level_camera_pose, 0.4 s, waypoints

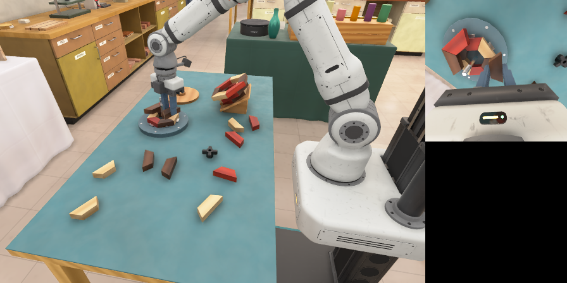R -147 427 768, 0 100 0, 77 0 -64, 27. Base. Camera 513, 0 59 81, 100 0 0
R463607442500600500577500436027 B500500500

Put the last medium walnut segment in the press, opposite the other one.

R464607445500600500577500436000
